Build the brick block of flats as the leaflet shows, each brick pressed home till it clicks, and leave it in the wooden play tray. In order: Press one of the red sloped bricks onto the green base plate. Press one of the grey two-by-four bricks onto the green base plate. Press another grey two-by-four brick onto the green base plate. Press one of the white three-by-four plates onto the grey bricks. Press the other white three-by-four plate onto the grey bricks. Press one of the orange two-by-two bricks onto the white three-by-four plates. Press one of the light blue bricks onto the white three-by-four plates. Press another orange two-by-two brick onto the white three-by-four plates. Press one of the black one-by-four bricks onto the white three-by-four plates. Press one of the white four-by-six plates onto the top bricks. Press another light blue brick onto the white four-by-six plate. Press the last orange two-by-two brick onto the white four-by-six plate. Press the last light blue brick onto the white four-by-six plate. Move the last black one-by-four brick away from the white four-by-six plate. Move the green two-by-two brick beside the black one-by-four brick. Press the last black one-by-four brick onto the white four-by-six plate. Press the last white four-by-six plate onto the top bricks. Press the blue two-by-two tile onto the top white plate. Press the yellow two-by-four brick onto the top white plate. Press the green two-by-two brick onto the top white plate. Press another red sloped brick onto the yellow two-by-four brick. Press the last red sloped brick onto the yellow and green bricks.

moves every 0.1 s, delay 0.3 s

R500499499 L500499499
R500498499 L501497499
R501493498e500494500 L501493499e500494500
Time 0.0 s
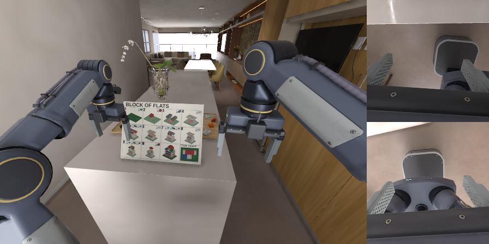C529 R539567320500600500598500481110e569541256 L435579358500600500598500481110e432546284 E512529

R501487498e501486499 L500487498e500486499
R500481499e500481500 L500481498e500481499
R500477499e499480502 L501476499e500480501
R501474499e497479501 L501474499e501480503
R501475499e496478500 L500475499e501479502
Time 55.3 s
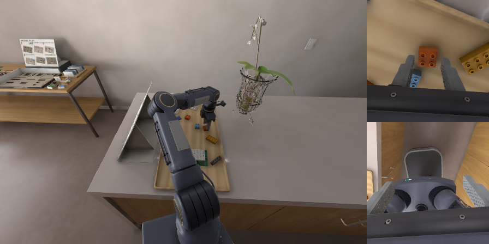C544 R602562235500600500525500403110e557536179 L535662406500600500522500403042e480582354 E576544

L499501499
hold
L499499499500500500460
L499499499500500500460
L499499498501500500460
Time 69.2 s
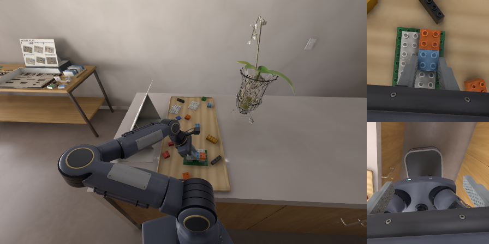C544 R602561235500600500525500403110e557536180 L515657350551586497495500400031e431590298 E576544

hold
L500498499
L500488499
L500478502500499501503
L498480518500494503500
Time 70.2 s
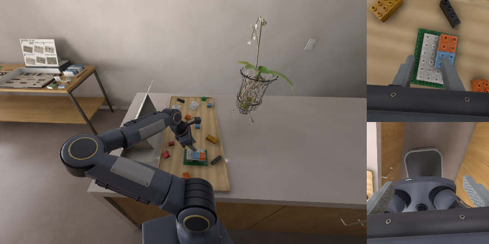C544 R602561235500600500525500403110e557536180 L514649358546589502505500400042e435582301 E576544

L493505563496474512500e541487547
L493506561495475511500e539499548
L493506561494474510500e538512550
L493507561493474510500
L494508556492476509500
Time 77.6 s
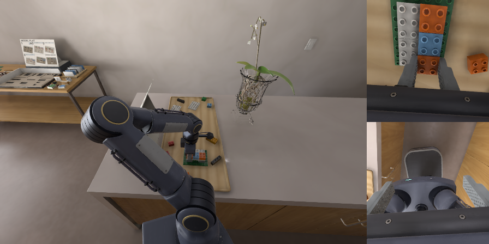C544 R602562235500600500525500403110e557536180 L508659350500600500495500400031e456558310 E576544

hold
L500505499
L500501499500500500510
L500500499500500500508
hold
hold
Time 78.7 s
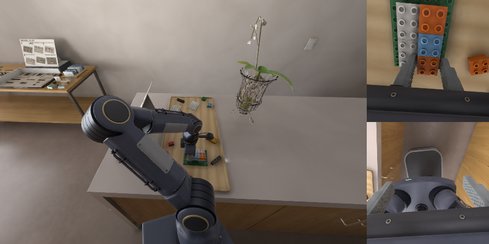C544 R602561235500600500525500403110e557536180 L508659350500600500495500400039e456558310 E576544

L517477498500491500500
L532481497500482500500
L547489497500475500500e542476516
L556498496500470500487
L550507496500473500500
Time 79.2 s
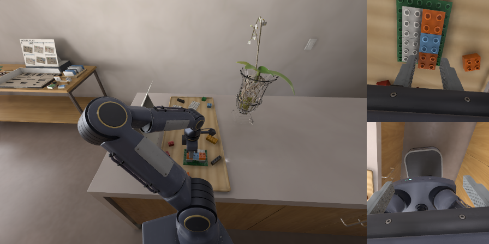C544 R602561235500600500525500403110e557536180 L511652350500600500501500400039e458555307 E576544

L542512496499477499500
L531514496499481499500
L520516499501484499500e581485482
L511515501502489499500e556496489
L502509500e524501498
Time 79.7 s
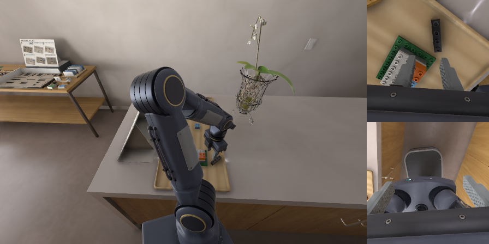C544 R602561235500600500525500403110e557536179 L534651348499600500544500410039e491540313 E576544

hold
hold
hold
hold
hold
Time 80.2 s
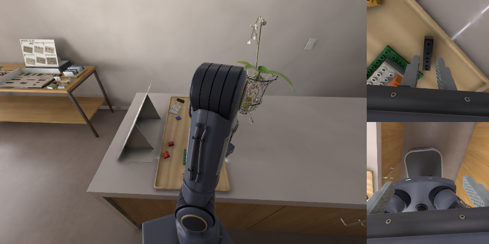C544 R601561235500600500525500403110e556536179 L542658348500600500561500421026e516537309 E576544

hold
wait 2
L499506499
L499513500500499500500
L499517500
L499517499
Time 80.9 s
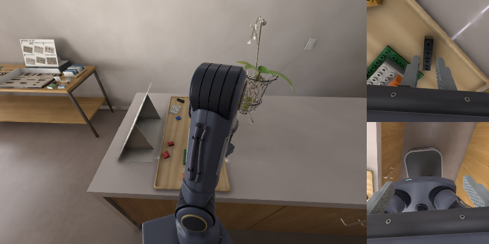C544 R602561235500600500525500403110e557536180 L542658348500600500561500421026e516537309 E576544

L499512499
L499506499500500500475
hold
L499500499
hold
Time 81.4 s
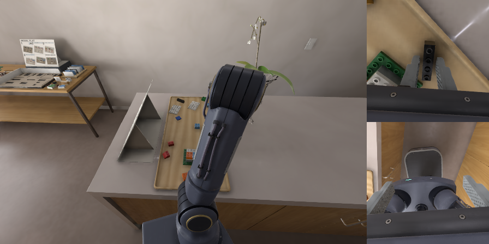C544 R602561235500600500525500403110e557536180 L542666348500600500562500421026e527540312 E576544

hold
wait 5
L499497499
L499487499
L499475500500502499500
L495469501500508499500
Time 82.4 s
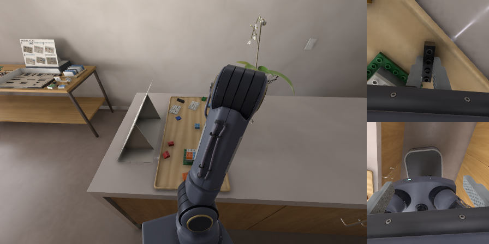C544 R602561235500600500525500403110e557536180 L542667348500600500561500421015e527540312 E576544

L491468502500514500500
L479473507500521501500e412513516
L463479516500528501500e414523514
L454487521501530500500e429525506
L456498519501529500500e450522501
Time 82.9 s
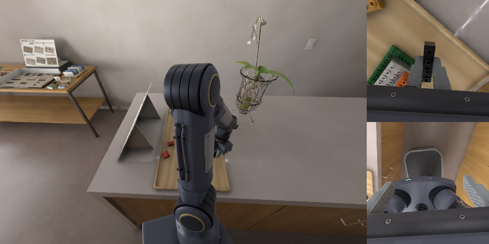C544 R601561235500600500525500403110e557536180 L540653349501600499548499412015e504537311 E576544

L464505515501525501500e468517501
L474507510500517501500
L485506505500510501500
hold
L499500500
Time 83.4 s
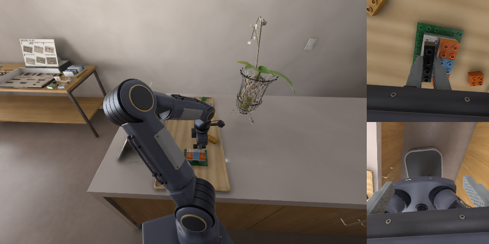C544 R602561235500600500525500403110e557536180 L519650359501600500500500400015e470550314 E576544

hold
hold
L499502499
L499507499
L500510499
L500511499
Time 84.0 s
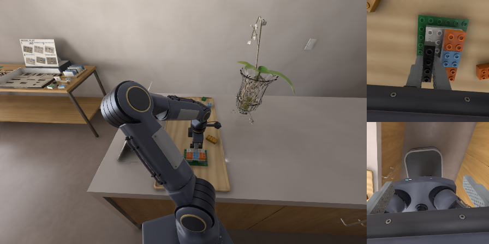C544 R602561235500600500525500403110e557536180 L516652360500600500494500400015e468551315 E576544

L500510498
L500507499
L500507499
L500511499
L500512499
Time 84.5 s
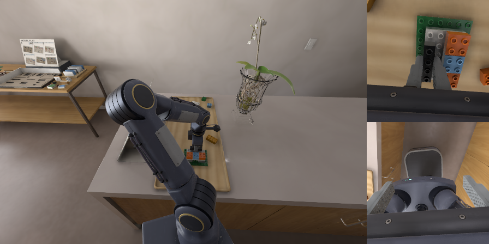C544 R602561235500600500525500403110e557536179 L516657359500600500494500400015e469552318 E576544

hold
hold
hold
L499509499
L499505499
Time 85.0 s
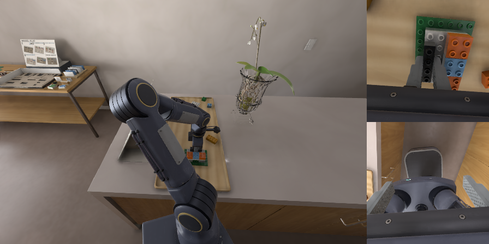C544 R602562235500600500525500403110e557536180 L516659360499600500494500400015e471552321 E576544

L500500499500500500510
L500499499500500500508
hold
hold
hold
hold
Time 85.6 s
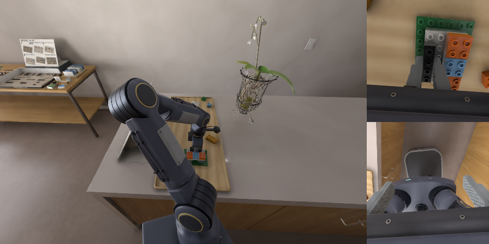C544 R602561235500600500525500403110e557536180 L516659360499600500494500400015e470552319 E576544

L499497499
L499488499
L500479502500499500540
L501480517500495498540
L502486535500491496540
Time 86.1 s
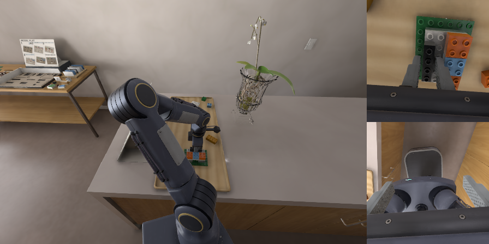C544 R602561235500600500525500403110e557536180 L516658360499600500494500400023e470552319 E576544

L503493549500486493540
L503497556501482491540
L503499560502480491531
L503500560502480492500
L504501562503479492500
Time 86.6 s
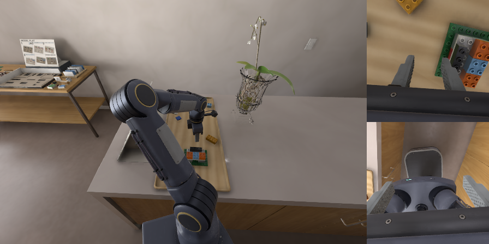C544 R602561235500600500525500403110e557536180 L517650374506600500508500400042e469554321 E576544

L504501562505479492500
L503502562506479492500
L502502561506480492500
L502503563506479492500
L502503562507479493500
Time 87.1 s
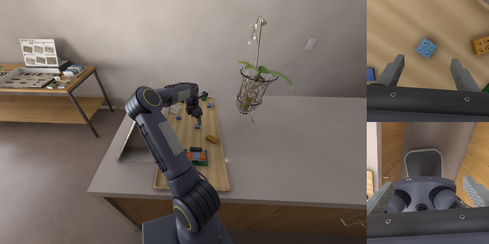C544 R602561235500600500525500403110e557536179 L519651411521597511548500412073e469569338 E576544

L502503563508480494500
L501503562508480494500
L501504558508481495500
L500505554508482496500
L500505540506487497500
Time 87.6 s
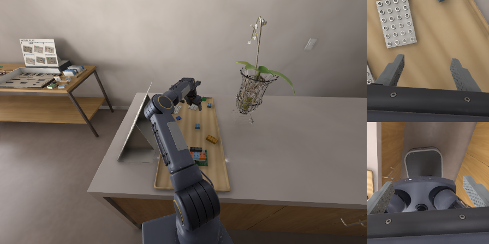C544 R602561234500600500525500403110e557536179 L520653446526592530577499436073e477585354 E576544

L499505528504492499500
L499503513
hold
L498498499
hold
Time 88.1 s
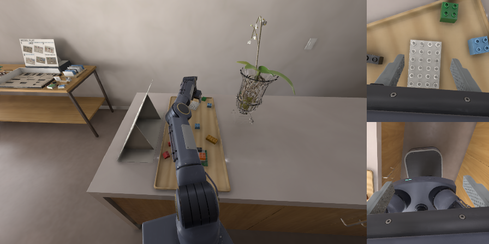C544 R602561234500600500525500403110e557536179 L520656467522587544590499456073e494602364 E576544

hold
hold
hold
L499498498
hold
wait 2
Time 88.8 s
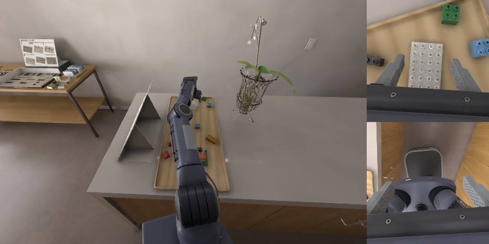C544 R602561234500600500525500403110e557536179 L520657469521587545590500457073e495603365 E576544

L499506498
L498513498500499499500
L497519498
L498521498
L499515498
L500506499501500500460
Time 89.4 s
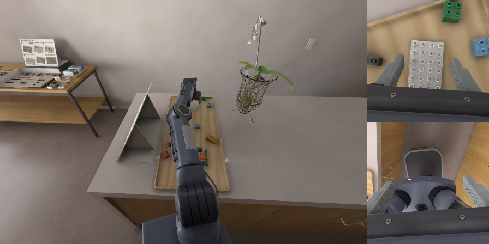C544 R602561234500600500525500403110e557536179 L520659468521587545590500457073e494604365 E576544

L499501499501500500460
L499500498500500500460
hold
hold
hold
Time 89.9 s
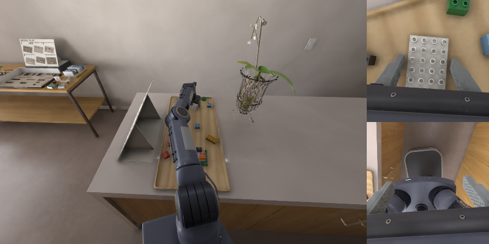C544 R602561234500600500525500403110e557536179 L520666468522586545591500458073e493607365 E576544

hold
L499498499500500500460
L499498499500500500490
L500498499500500500490
L500498498500500500490
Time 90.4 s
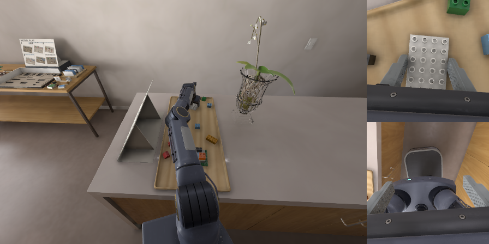C544 R602561234500600500525500403110e557536179 L520667468521587545591500458063e493607365 E576544

L499499498
L498497499
L499486499
L500475496501501500500
L499476483500504500500
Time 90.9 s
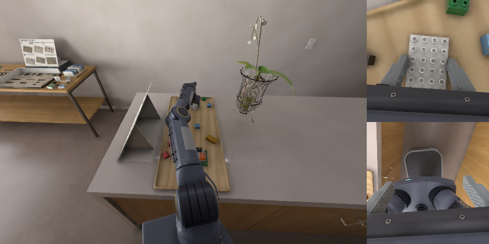C544 R602561234500600500525500403110e557536179 L520667468521587545591500457063e493608365 E576544

L498481469500507500500
L498485456500511500500
L499488447500515499500e459464472
L499490442499518499500
L498492439499519500500
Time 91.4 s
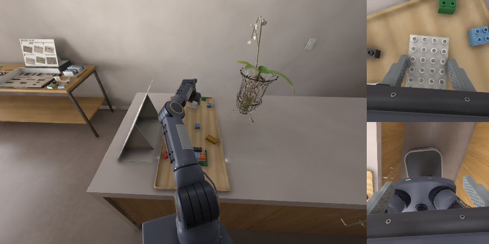C544 R602561234500600500525500403110e557536179 L520657462523587544588500453063e484597360 E576544

L498492440499519500500
L499492441499519499500
L499493440500519499500
L498494440500519500500
L498495440499518500500
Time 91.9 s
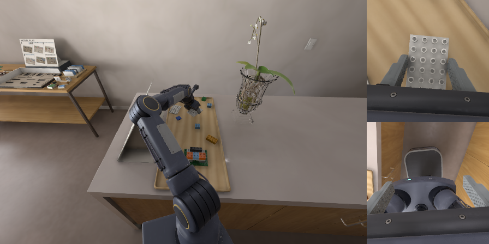C544 R602561234500600500525500403110e557536179 L519653434535587536571501430063e464580344 E576544

L498495440499519499500
L498495439500519499500
L498496440500518500500
L498496441499519500500
L498497441499519499500
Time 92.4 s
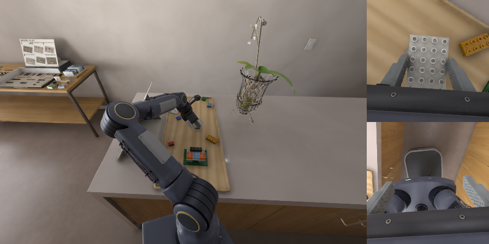C544 R602561235500600500525500403110e557536179 L519650399546587520540500408063e451574325 E576544

L497499442500518499500
L497500446500516500500
L498502458500512500500
L499504472500507499500
L500503484499504499500
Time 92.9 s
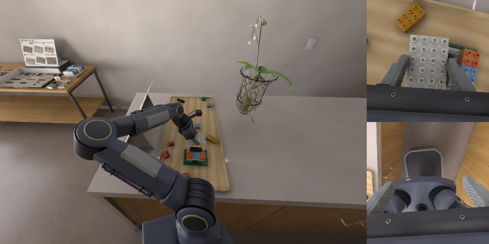C544 R602561235500600500525500403110e557536180 L518648370550587505510500400063e441574307 E576544

L500501494
hold
hold
hold
hold
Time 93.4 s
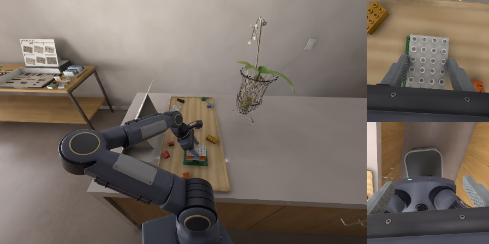C544 R602561235500600500525500403110e557536180 L518650353550586497494500400063e438576300 E576544

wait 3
L500504500
L500508500
L500507499
L500505499
L500506499
L501508499500500501500
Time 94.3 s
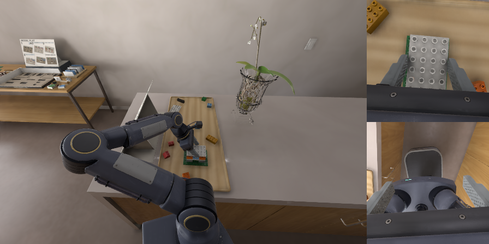C544 R602561235500600500525500403110e557536180 L518651354550586497494500400063e438577301 E576544

L501513499498500501500
L502517499497500501500
L502516499497500501500
hold
hold
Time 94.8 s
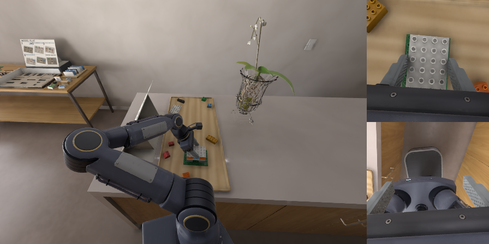C544 R602562235500600500525500403110e557536180 L518654354551586496494499400062e438578303 E576544

hold
L501507499
L500501499499500502510
L500499499499500502507
hold
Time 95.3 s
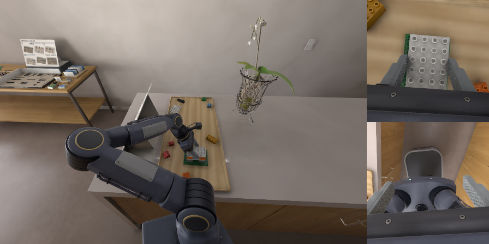C544 R602562235500600500525500403110e557536180 L518655354551586494494497400063e438578304 E576544

hold
L500498499
L500490499
L499483499501500502500
L498489495502500510500e513478497
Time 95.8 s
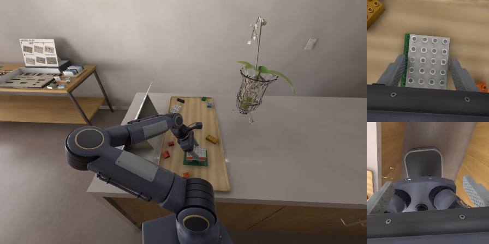C544 R602561235500600500525500403110e557536180 L518654354550586494494496400070e438577303 E576544

L498498492502500518460
L498502490503500521460
L497502490503500522460
L496502490503501523500
L497502491503501521460
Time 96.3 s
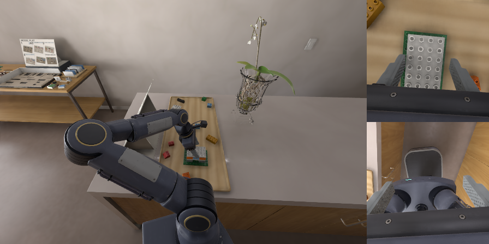C544 R602561235500600500525500403110e557536180 L517650352536593495495497400070e445567303 E576544

L498504494502500513460
L499506498501500504466
L499508499500500500500
L499509499
L499514501
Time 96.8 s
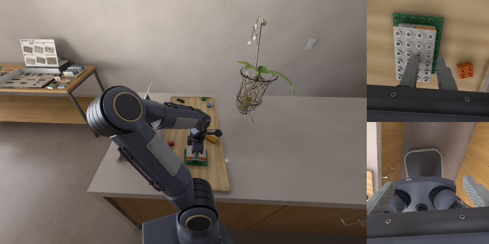C544 R602561235500600500525500403110e557536180 L515652348500600500494500400020e466548306 E576544

L499515501
L499516501
L500501502500500500510
L500501502499500500505
hold
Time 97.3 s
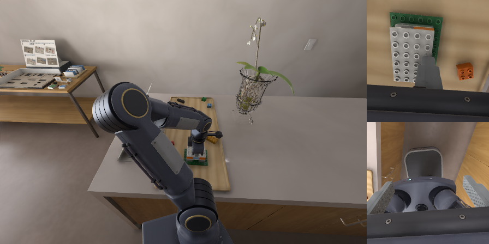C544 R602562235500600500525500403110e557536181 L516653349500600501494501400000e468548309 E576544

hold
hold
L500502499500500500500
hold
hold
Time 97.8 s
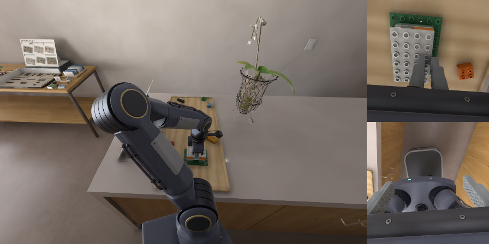C544 R602561235500600500525500403110e557536180 L516653348500600500494500400009e468548307 E576544

L499501496
L498500495499500500500
L498495495498500500500
L499489496498500500540
L503488510500497500540
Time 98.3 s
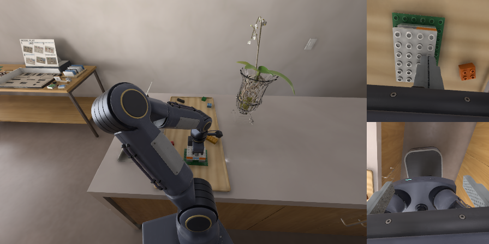C544 R602561235500600500525500403110e557536180 L516653348500600501494501400001e468548307 E576544

L507492528500493500540
L511497538500489500532e532490523
L512499539500487500500
L511499537500487500500e530496524
L510499537501486500500e508511529
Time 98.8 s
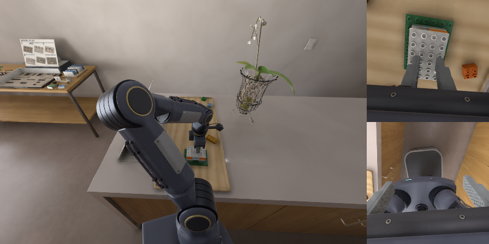C544 R602561235500600500525500403110e557536180 L517649353500600499499499400024e470547309 E576544

L510501539501485499500e489525536
L511502540500485499500e490529538
L513502545500483500500e500530540
L515503551501480501500
L517503555503479498500
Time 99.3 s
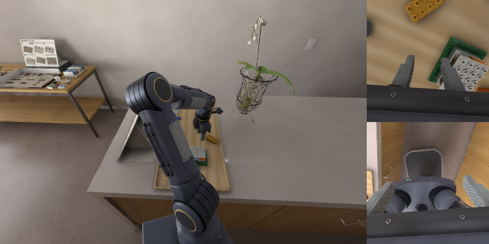C544 R602562235500600500525500403110e557536179 L524649377500600499529499404042e479550324 E576544

L519503558505478494500
L518503558507478492500
L519503560509478490500
L518502559511479490500
L517502561513479490500
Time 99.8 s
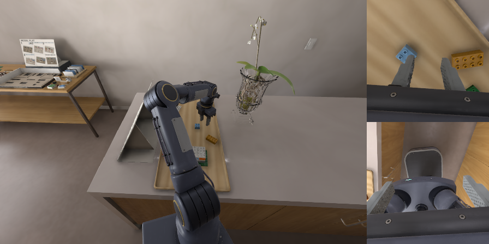C544 R602562235500600500525500403110e557536179 L531651404504600502559499420042e482567345 E576544

L517503560514479492500
L516503560514478493500
L515503558514480494500
L514503554514481495500e530532515
L511504543511485496500e527534513
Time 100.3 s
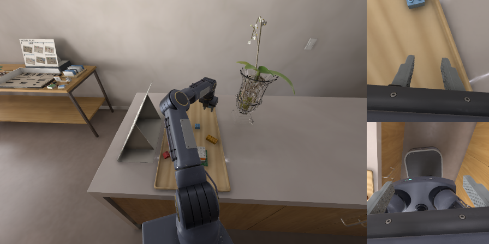C544 R602562234500600500525500403110e557536179 L542654440514595528589500454042e491583358 E576544

L506505531508491498500e524529509
L502504517505496499500
hold
hold
hold
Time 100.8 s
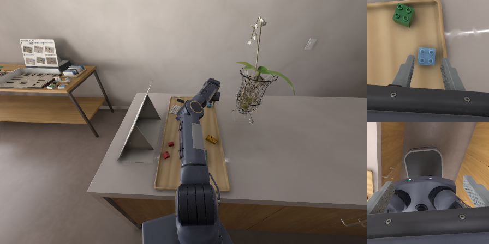C544 R602562234500600500525500403110e557536179 L548658464510587548598500479042e507600365 E576544

L499498499500500500500
L499500500500500500496
L500504503
L499508505
L499514502
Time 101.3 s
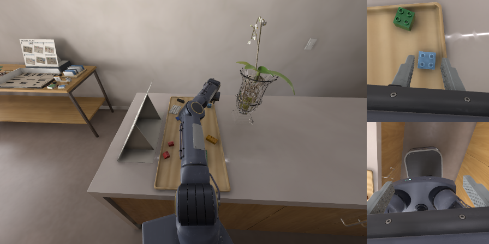C544 R602562234500600500525500403110e557536179 L548658465510587549598500480042e508601366 E576544

L499516500
L499510499
L499504498500500500462
L499500498
L499500499
